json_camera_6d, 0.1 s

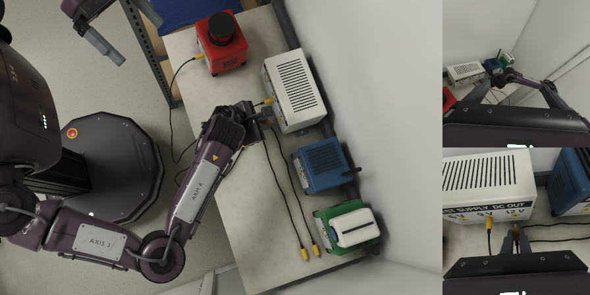R 122 -67 1059, 56 -4 83, 32 93 -17, 11. L -148 -194 668, 68 67 30, -46 71 -53, 110. Camera 1082, 0 -18 -98
{"right": {"position": [0.122, -0.067, 1.059], "rotation": [0.762, -0.358, -0.539, 0.320, 0.933, -0.168], "gripper": 0.011}, "left": {"position": [-0.148, -0.194, 0.668], "rotation": [0.568, -0.221, -0.793, -0.460, 0.713, -0.529], "gripper": 0.110}}

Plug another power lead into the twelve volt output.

{"right": {"position": [0.122, -0.067, 1.059], "rotation": [0.762, -0.359, -0.539, 0.320, 0.932, -0.168], "gripper": 0.000}, "left": {"position": [-0.148, -0.194, 0.668], "rotation": [0.568, -0.221, -0.793, -0.461, 0.713, -0.529], "gripper": 0.110}}
